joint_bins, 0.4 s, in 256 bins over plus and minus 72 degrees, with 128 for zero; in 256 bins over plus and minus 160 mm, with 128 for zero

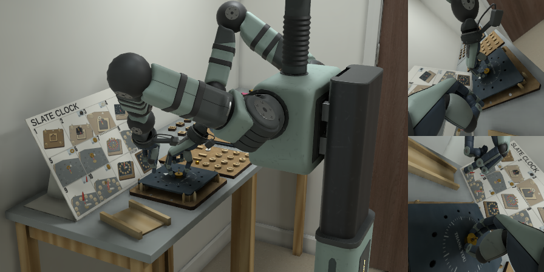R joints 130 -3 34 130 22 33 -3, 404 -26 49, 0 -1 -100, 90 43 0, 17, tips 13 26 103, 20 57 104, 5 55 104, -8 34 50. L joints 131 44 38 129 20 -2 -77, 407 110 111, 1 0 -100, -42 91 0, 0, tips 18 -37 67, 14 -41 105, 5 -36 62, -8 -34 55. Torso joints 717. Base. Camera -424 1337 741, 45 -83 -34, -88 -48 0

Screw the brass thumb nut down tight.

125 115 144 124 170 115 191 2 128 128 127 127 127 127 128 127 127 128 129 127 128 128 128 128 128 128 129 0 128 128 128 128 128 128 128 128 128 128 128 128 127 128 128 128
